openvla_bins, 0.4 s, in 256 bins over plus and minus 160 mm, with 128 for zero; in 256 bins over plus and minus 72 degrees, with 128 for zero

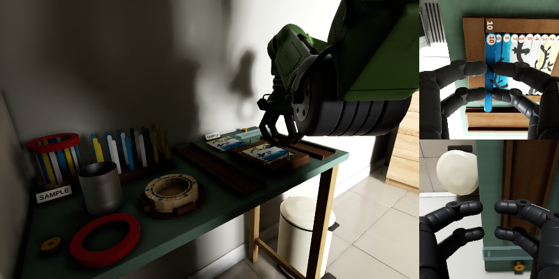R 330 -67 798, 4 95 32, -83 21 -51, 12, tips 18 -14 131, 18 14 130, -18 14 131, -18 -14 130. L 196 15 592, 3 94 33, -55 -26 80, 6, tips 18 11 130, 18 -10 130, -18 -11 130, -18 11 130. Base. Camera 280, -4 -94 -33

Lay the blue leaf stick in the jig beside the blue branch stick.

128 128 128 128 128 128 24 128 128 128 128 128 128 128 128 128 128 128 128 135 136 130 128 128 128 0 128 128 128 128 128 128 128 128 128 128 128 128 128 128 128
